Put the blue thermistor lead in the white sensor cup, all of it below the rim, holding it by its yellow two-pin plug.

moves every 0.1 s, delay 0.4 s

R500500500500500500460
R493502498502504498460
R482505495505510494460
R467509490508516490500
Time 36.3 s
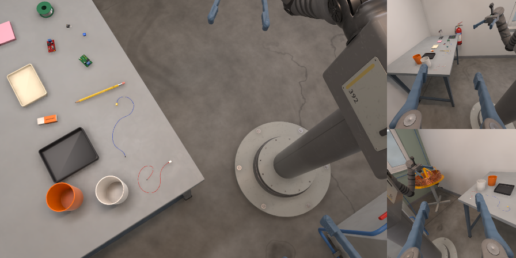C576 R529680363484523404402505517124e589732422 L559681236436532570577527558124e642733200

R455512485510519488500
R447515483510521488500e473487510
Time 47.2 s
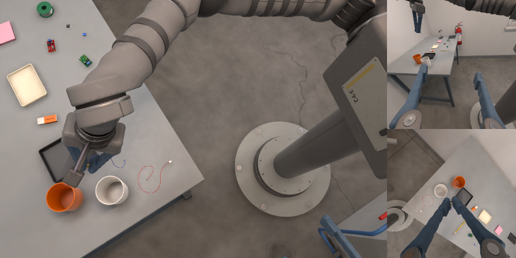C576 R445665273464590476407466514004e507634356 L559681236436532570577527558124e642733200

R496499487
R494500483
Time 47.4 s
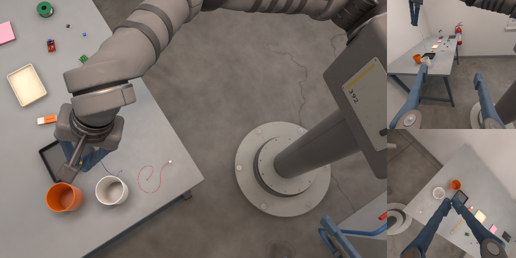C576 R445655272460588473408462515004e509630356 L559681236436532570577527558124e642733200

R494500479
R495500477
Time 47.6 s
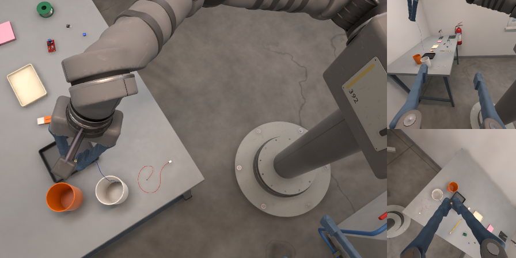C576 R444651271459587472409461515004e509629355 L559681236436532570577527558124e642733200

R496500478
R497500484
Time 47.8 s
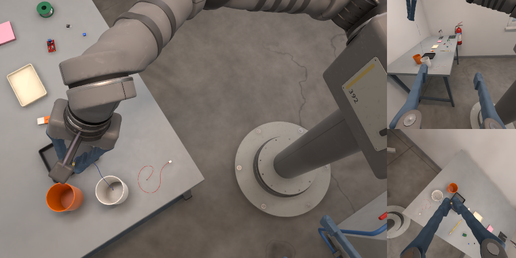C576 R444651269459587472409461515004e510629352 L559681236436532570577527558124e642733200

hold
hold
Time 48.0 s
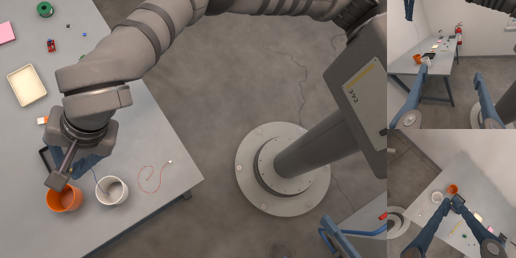C576 R443651265459587472409462515004e511628347 L559681236436532570577527558124e642733200

hold
hold
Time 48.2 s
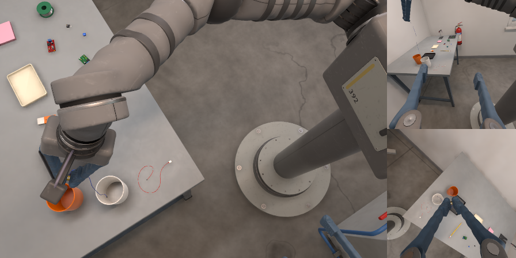C576 R442651262459587472409462515004e512628343 L559681236436532570577527558124e642733200

hold
hold
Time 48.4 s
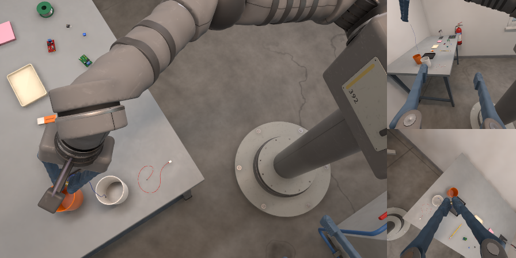C576 R442651261459587472409461515004e513628342 L559681236436532570577527558124e642733200

hold
hold
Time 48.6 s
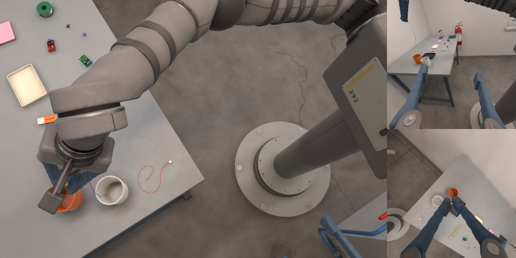C576 R442651261458587472409461515004e513628342 L559681236436532570577527558124e642733200

hold
hold
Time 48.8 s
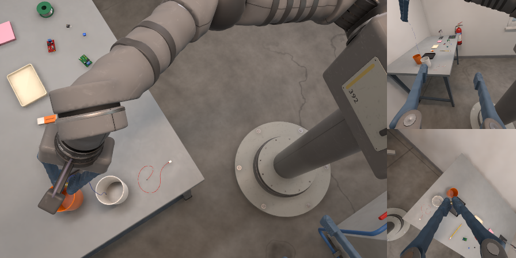C576 R442651261458587472409461515004e513628342 L559681236436532570577527558124e642733200

hold
hold
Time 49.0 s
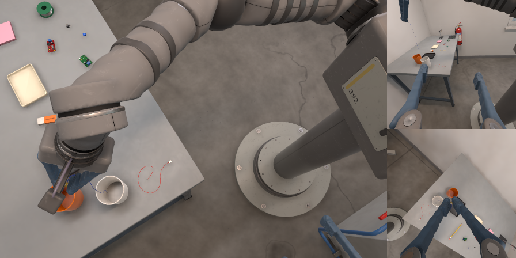C576 R442651261458587472409461515004e513628342 L559681236436532570577527558124e642733200

hold
hold
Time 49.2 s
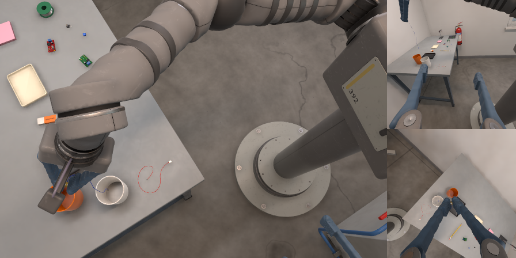C576 R442651261458587472409461515004e513628342 L559681236436531570577527558124e642733200

hold
hold
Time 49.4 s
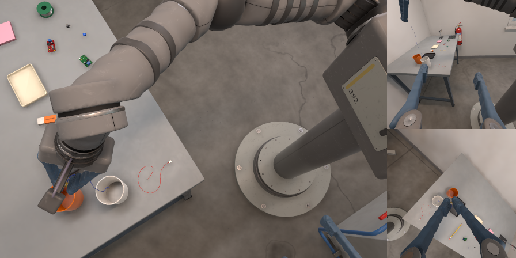C576 R442651261458587472409461515004e513628342 L559681236436531570577527558124e642733200

hold
hold
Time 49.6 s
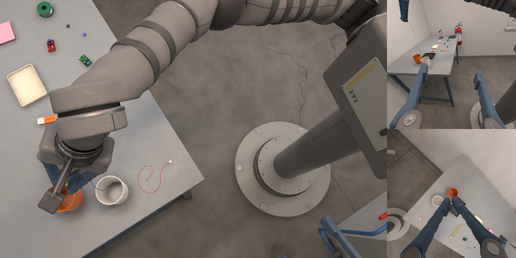C576 R442651261458587472409461515004e513628342 L559681236436531570577527558124e642733200

hold
hold
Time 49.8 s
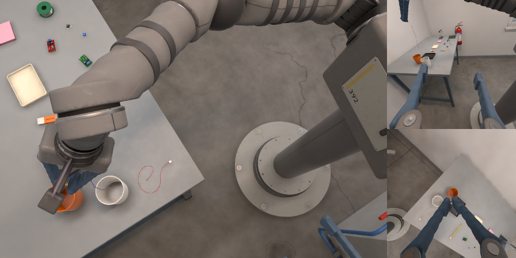C576 R442651261458587472409461515004e513628342 L559681236436531570577527558124e642733200

R498512498
R497527497e492520504
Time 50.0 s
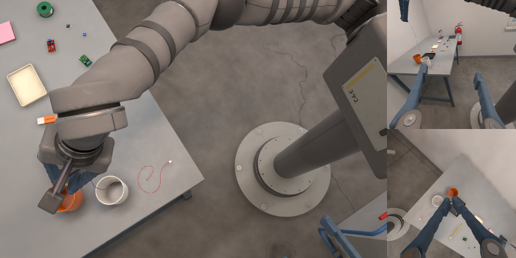C576 R442651261458587472409461515004e513628342 L559681236436531570577527558124e642733200

R495545496
R495558496
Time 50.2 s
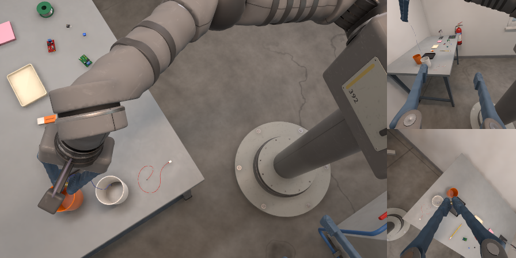C576 R442651261458587472409461515004e513628342 L559681236436531570577527558124e642733200

R495564496
R496568496
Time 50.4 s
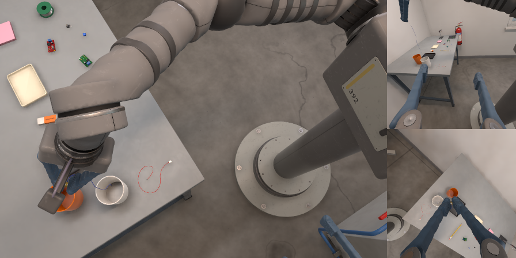C576 R442654260458587472409461515004e512630342 L559681236436531570577527558124e642733200

R497569497500500499500
R499567499501500498500
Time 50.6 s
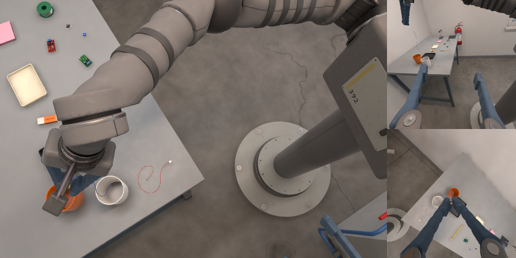C576 R441663260458587473409461515004e510636344 L559681236436531570577527558124e642733200

R500558501502500497500
R501548502503499496500
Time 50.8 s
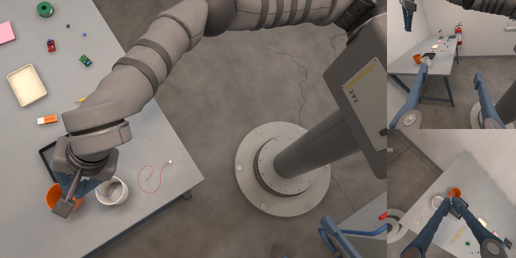C576 R440673259458587473409461515004e508642346 L559681236436531570577527558124e642733200

R501539504503499495500
R501536505504500494500
